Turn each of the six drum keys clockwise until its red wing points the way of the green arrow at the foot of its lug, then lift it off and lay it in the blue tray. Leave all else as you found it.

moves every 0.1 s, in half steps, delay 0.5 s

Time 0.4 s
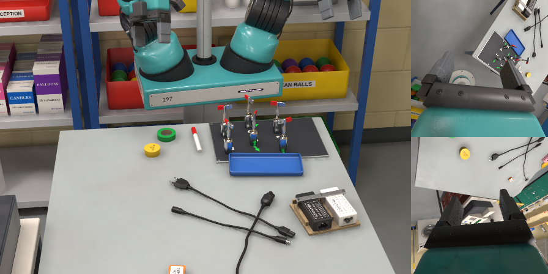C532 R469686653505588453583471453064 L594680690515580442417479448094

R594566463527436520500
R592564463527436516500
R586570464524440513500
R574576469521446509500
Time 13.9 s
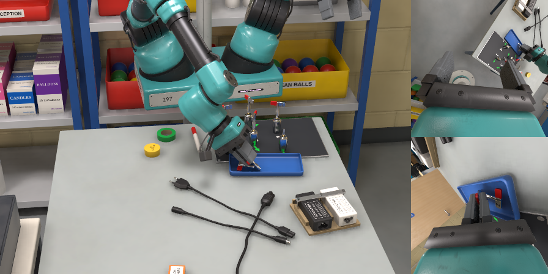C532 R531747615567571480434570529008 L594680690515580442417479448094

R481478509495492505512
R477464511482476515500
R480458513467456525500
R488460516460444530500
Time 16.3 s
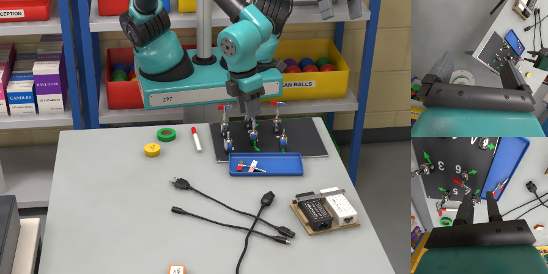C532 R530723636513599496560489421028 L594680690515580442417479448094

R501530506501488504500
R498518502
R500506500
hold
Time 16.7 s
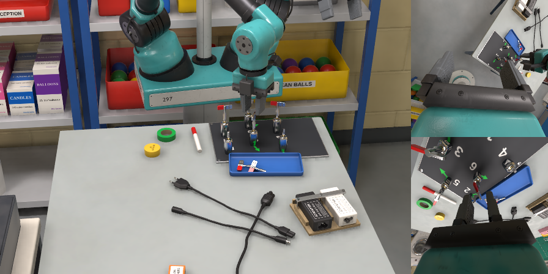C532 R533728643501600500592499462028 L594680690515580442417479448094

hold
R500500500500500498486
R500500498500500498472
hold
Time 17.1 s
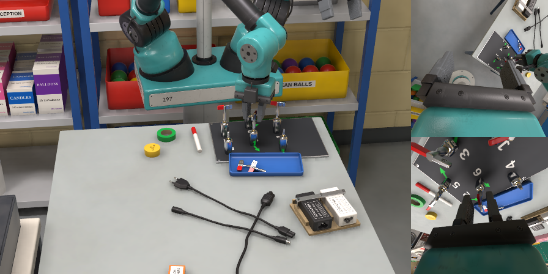C532 R533732644499600500594501467028 L594680690515580442417479448094

R502500500
hold
hold
hold
R500500500500506500500
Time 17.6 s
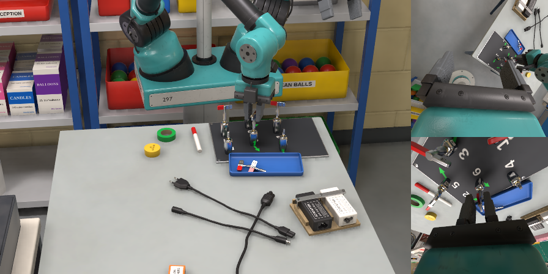C532 R533732643500600500594500467010 L594680690515580442417479448094

R500500500500530500500
R500500500500558500500
R500500500500580500500
R500500500500594500500
R500500500500600500500
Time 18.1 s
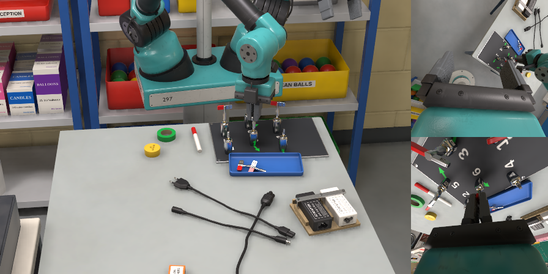C532 R533732643500600500594500466006 L594680690515580442417479448094

R500500500500600500500
R500500500500600500500
R500500500500602500500
R500500500500600500500
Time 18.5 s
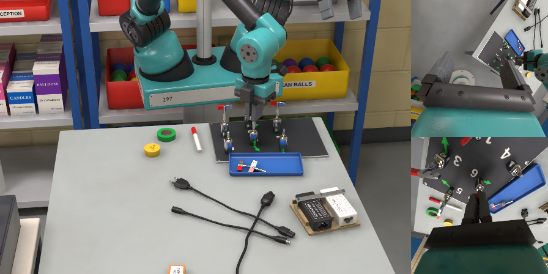C532 R533732643500600500568500427006 L594680690515580442417479448094

R500500500502602500500
R500500502502600500500
R500500502500598500500
R500500502500590500500
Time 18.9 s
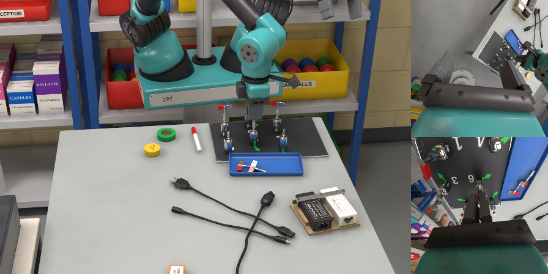C532 R533732643499600500499500400006 L594680690515580442417479448094

R500500502500572500500
R500500502500542500500
hold
R500500502502502500500
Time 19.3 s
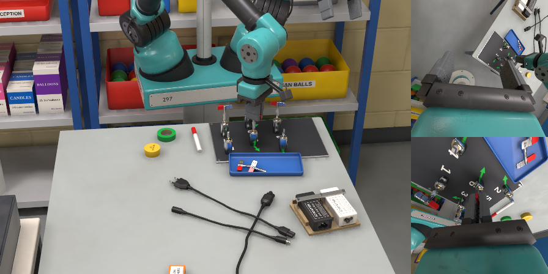C532 R533732643499600500431500428006 L594680690515580442417479448094

hold
hold
R500490502
R500480502
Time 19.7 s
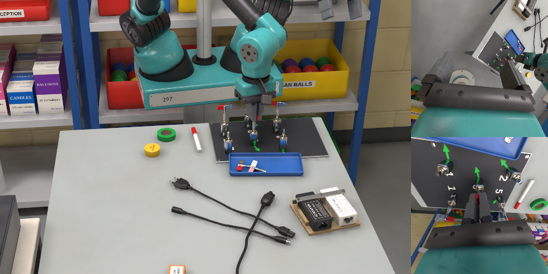C532 R533732643499600500407499464006 L594680690515580442417479448094

R500466502
R501466496500504498500
R504480471492528489500
R507500449487552478500
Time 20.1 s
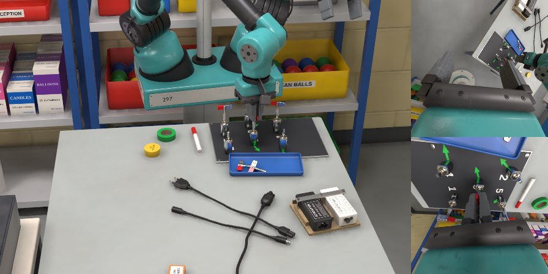C532 R533732643499600500407499464006 L594680690515580442417479448094

R507520438488566469500
R508532440489570465500
R509540446492570461500
R508546454496570458500
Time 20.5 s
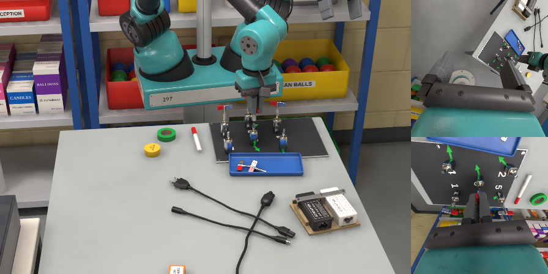C532 R533725641503600498404502473006 L594680690515580442417479448094

R505554461498566458500
R504558469500558460500
R503550479502538471500
R502536488502518486500
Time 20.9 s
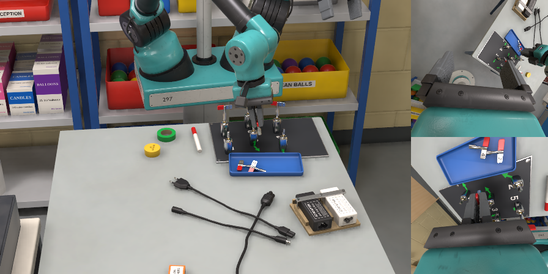C532 R535732629523596484406526522006 L594680690515580442417479449094

R501520494
R500506500
hold
R500500500
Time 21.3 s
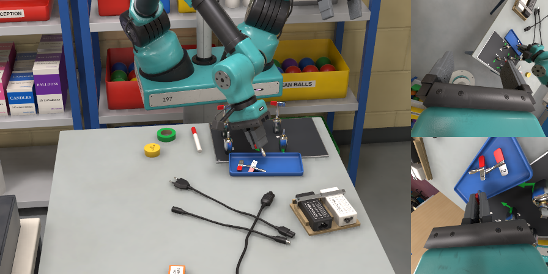C532 R536743622539588472433548557006 L594680690515580442417479449094

R500500500500500500510
R500500500
hold
hold
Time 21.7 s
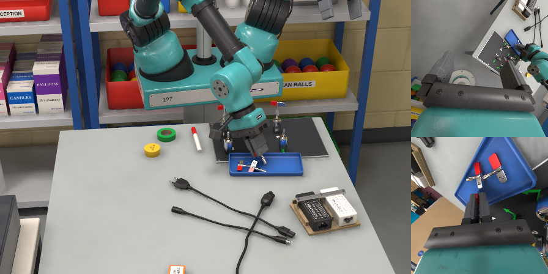C532 R536745621540587471435549559006 L594680690515580442417479448094

R498498500
R493486507498496500500
R486470514497490505512
R477460525490468518500
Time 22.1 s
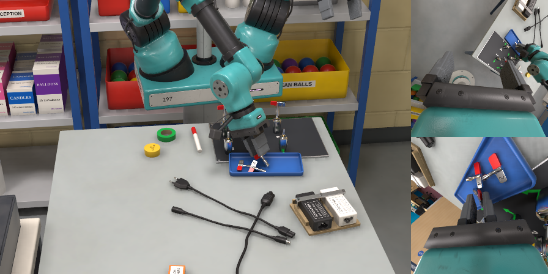C532 R536745621540587471435549559016 L594680690515580442417479448094

R473462534484442531500
R473464536483430535500
R475470536483424535500
R477476536484422533500
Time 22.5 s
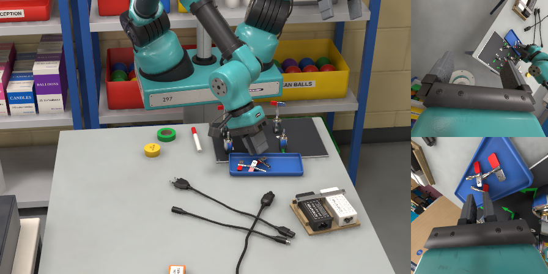C532 R535742622540587471433549555022 L594680690515580442417479449094

R478478533488422532500
R478480533490422532500
R478478533492420529500
R478480533494418527500
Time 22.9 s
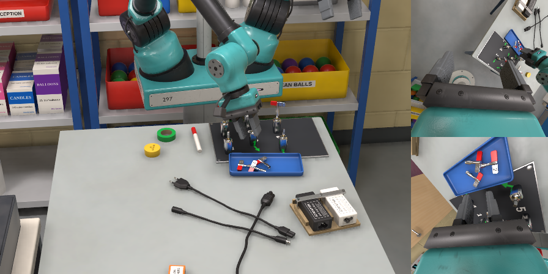C532 R529734630531592477406534509028 L594680690515580442417479448094

R480480533495418525500
R479480535497418523500
R477482538501418522500
R475484538503418522500
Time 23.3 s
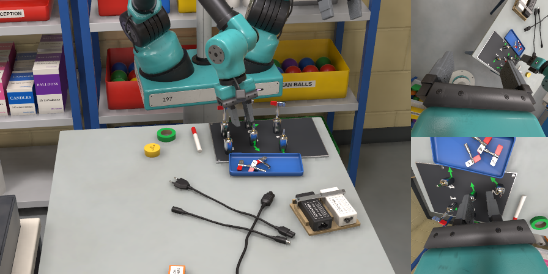C532 R524729638520597485414510451028 L594680690515580442417479448094

R475492540505418520500
R477512540506426515500
R480530533506438511500
R487538520503462508500
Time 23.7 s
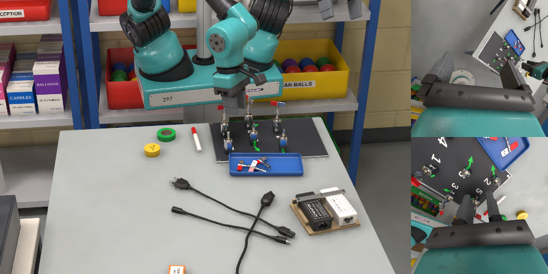C532 R519725645510599493459498409028 L594680690515580442417479448094

R495532507
R498518502
R500506500
hold
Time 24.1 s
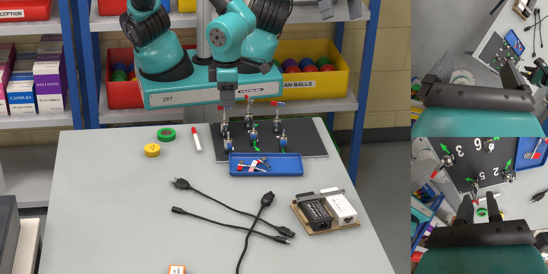C532 R514727654501600500513499401028 L594680690515580442417479448094

R500500500502500500500
hold
hold
R500500500500500500486
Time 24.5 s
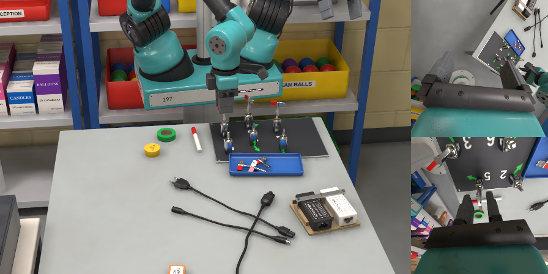C532 R513731655499600500519500402028 L594680690515580442417479448094

R502500500
hold
hold
R500500500500500500486
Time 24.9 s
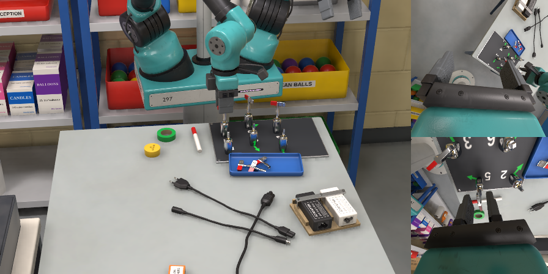C532 R513731655499600501519501402028 L594680690515580442417479448094

hold
hold
hold
R500500500500504500500
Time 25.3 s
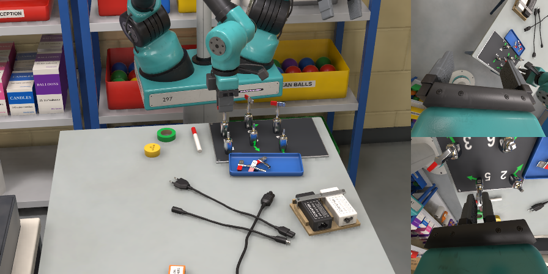C532 R514731655499600501519501402014 L594680690515580442417479448094

R500500500500530500500
R500500500500560500500
R500500500500582500500
R500500500500596500500
R500500500500602500500
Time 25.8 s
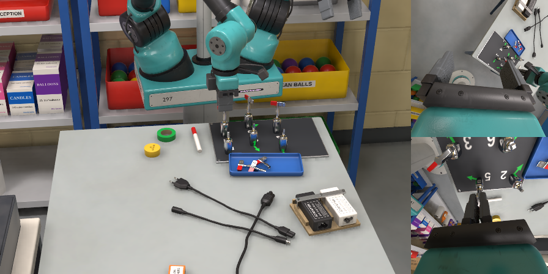C532 R514731655499600501519501402006 L594680690515580442417479448094

R500500500500602500500
R500500500500602500500
R500500500500602500500
R500500500500604500500
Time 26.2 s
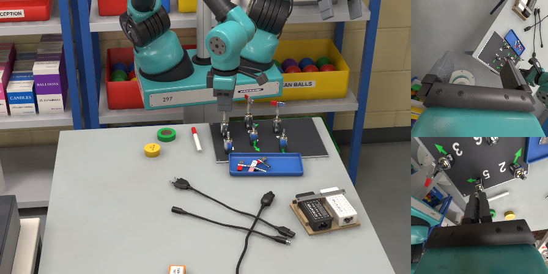C532 R514731655500600501470500404006 L594680690515580442417479448094

R500500500500602500500
R500500500500588500500
R500500500500574500500
R500500500500544500500
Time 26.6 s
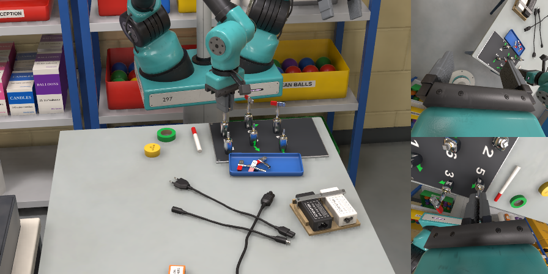C532 R514731655500600500413500451006 L594680690515580442417479448094

hold
hold
hold
R500492500
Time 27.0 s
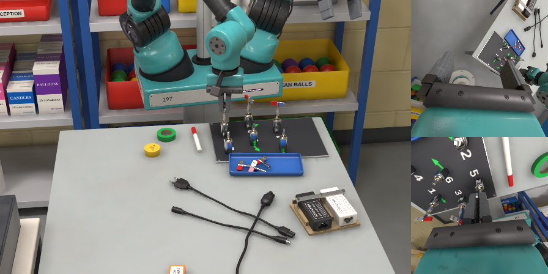C532 R514731655500600500402500520006 L594680690515580442417479448094

R500482500
R500466500
R503462495500502498500
R519474477495504491500
R536488455489508479500
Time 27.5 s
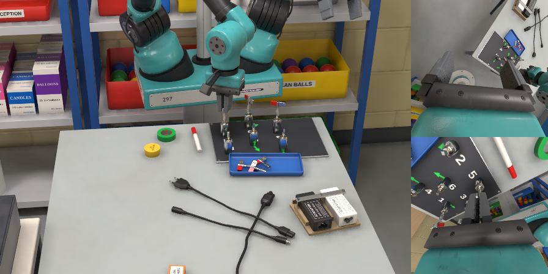C532 R514731655500600500405500532006 L594680690515580442417479448094

R552506436483512468500
R560516427478514461500
R562520425476516457500
R558520427477516455500
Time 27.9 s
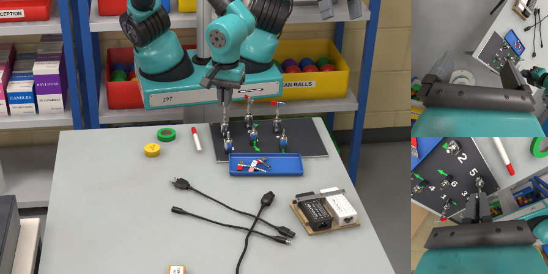C532 R514725654501600500406501533006 L594680690515580442417479448094

R559528429479516452500
R557534429481516452500
R544540441486512462500
R536542453490510471500
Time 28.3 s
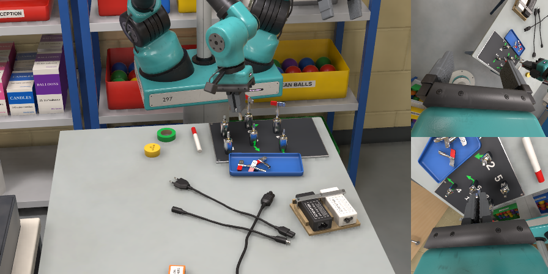C532 R526727640524596486412528539006 L594680690515580442417479448094

R529546464495508480500
R522552473499506490500
R517546479501504494500
R510534486
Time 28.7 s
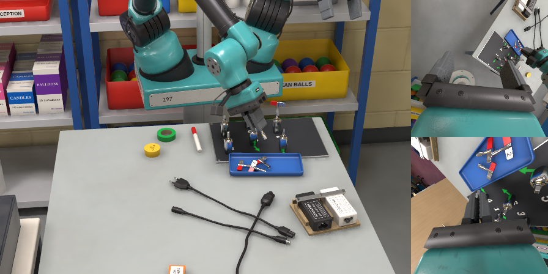C532 R538733625552580469433560542006 L594680690515580442417479448094

R503520493
R502508498
hold
hold
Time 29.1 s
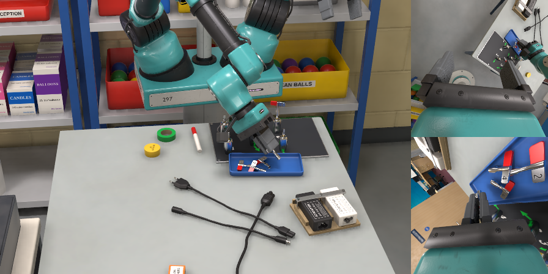C532 R545743617559572464443569544006 L594680690515580442417479448094

R500500500500502500510
hold
hold
hold
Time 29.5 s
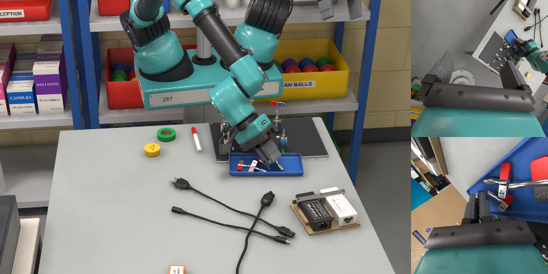C532 R545747616560571464444570544006 L594680690515580442417479448094

hold
hold
hold
hold
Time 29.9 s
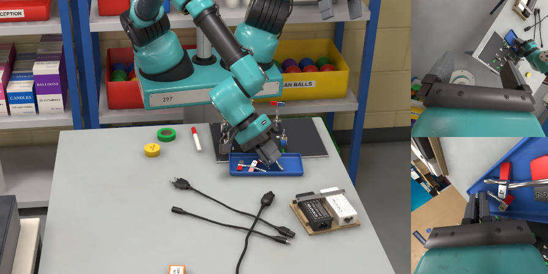C532 R545747616560571463444570545006 L594680690515580442417479448094

hold
R495492505500498502500
R488480512500498502512
R485468524493488509500
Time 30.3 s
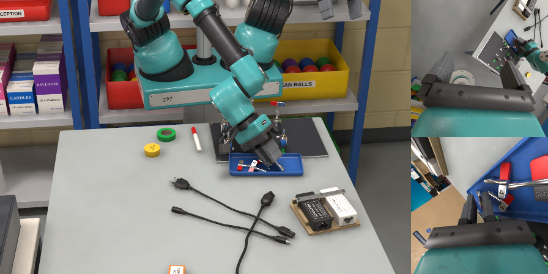C532 R545747616560571463444570545016 L594680690515580442417479448094

R487462538485472522500
R493462548480460533500
R501468548479452539500
R507472548480448543500
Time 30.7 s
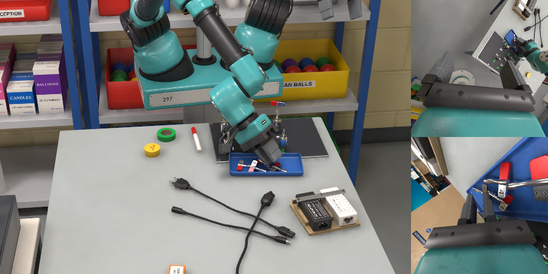C532 R545746617559572464443569544016 L594680690515580442417479448094

R509474547480444543500
R511476547484440543500
R510478543487438540500
R510478545489436540500
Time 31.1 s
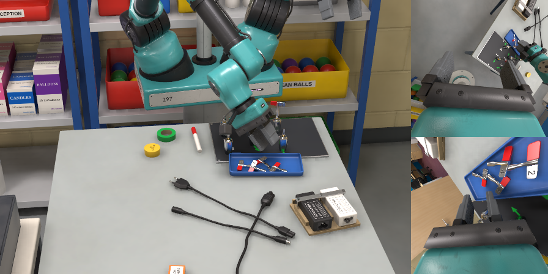C532 R542738625553578468424561521028 L594680690515580442417479448094

R510478545493436537500
R512476545497434537500
R511478547501432534500
R511478551502432532500
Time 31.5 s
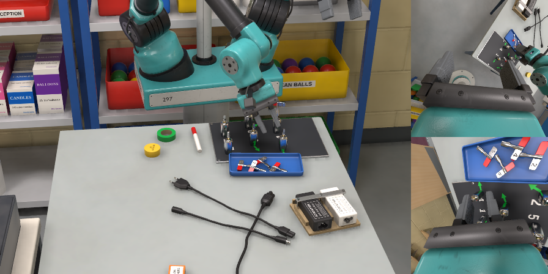C532 R544732635538589477409533477028 L594680690515580443417479448094

R514482555506432529500
R515498552508438527500
R513524547509446521500
R507538533508464513500
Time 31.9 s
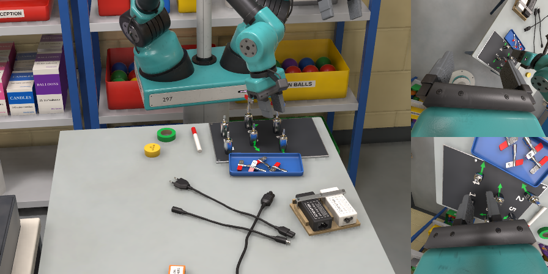C532 R546727645521597487426507433028 L594680690515580443417479448094

R502536516
R503524504500498502500
hold
R500502500500500500500
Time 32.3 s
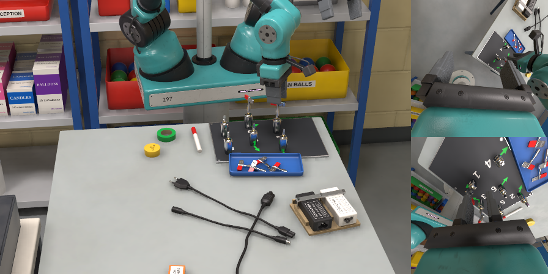C532 R549725656503600498466499406028 L594680690515580443417479448094

hold
hold
R500498498500500500486
R500498498500500500472
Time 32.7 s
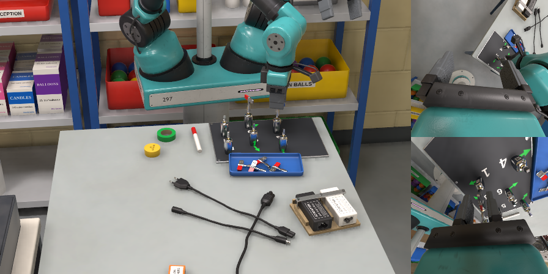C532 R550732660499600500477500403028 L594680690515580442417479448094

hold
hold
hold
R502500500500506500500
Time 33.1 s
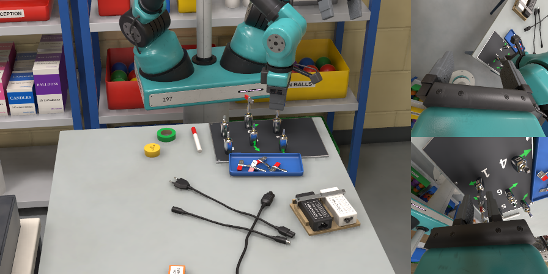C532 R550732659499600500477500403022 L594680690515580442417479448094

R500500500500532500500
R500500500500562500500
R500500500500586500500
R500500500500598500500
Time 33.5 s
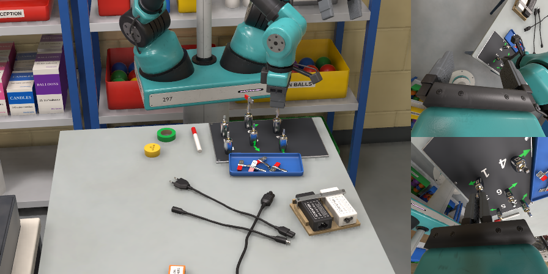C532 R550732659499600500477500403006 L594680690515580442417479448094

R500500500500604500500
R500500500500602500500
R500500500500594500500
R500500500500582500500
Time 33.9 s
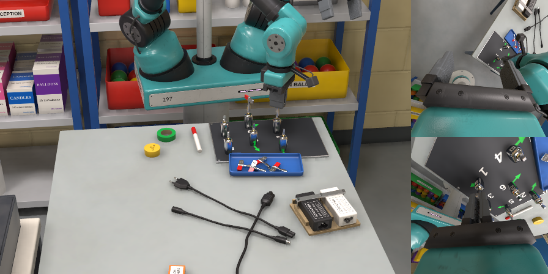C532 R550732659499600500439500421006 L594680690515580442417479448094

R500500500500554500500
hold
R500500500500504500500
hold
